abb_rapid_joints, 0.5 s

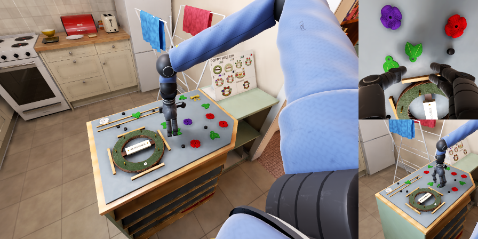R joints 117 43 -133 118 -60 6 -7, 672 -285 72, 1 1 -100, -97 24 0, 55, tips 0 -40 177, 15 38 178, -15 38 178. Torso joints 660. Base. Camera 129 -46 682, 65 -35 -68, -48 -88 0
MoveAbsJ [117.3,43.3,-133.5,117.6,-59.7,6.3,-7.4], vmax, fine, tool0;
g_MoveTo 55.3;
Set_thumb [0.0,-39.8,176.6];
Set_index [15.2,38.2,178.0];
Set_middle [-15.2,37.8,177.9];
Set_torso [660.3];
Set_base [0.0,0.0,0.0];

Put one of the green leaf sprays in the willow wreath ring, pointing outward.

MoveAbsJ [112.6,49.7,-128.2,115.4,-65.4,4.0,-10.9], vmax, fine, tool0;
Set_thumb [0.0,-39.7,176.2];
Set_index [15.2,38.9,177.8];
Set_middle [-15.2,37.7,178.0];
